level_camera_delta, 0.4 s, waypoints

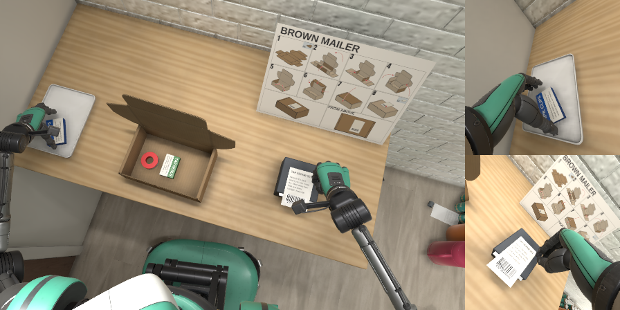R 230 881 155, 0 100 0, 2 0 100, 0, tips 14 42 123, 22 51 126, 4 49 125, -13 50 122, -27 53 109. L -563 979 343, -1 100 -1, 19 -1 -98, 96, tips 15 12 123, 21 -105 125, 4 -105 125, -12 -106 122, -28 -104 102. Base. Camera 1874, 0 97 25, 100 0 0

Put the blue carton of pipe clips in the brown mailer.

R500500500500500500500t501502500i500498499m500500500r500501500 L500521500500500500500t500500500i500501500m500500500r500500500l499500500 B500500500
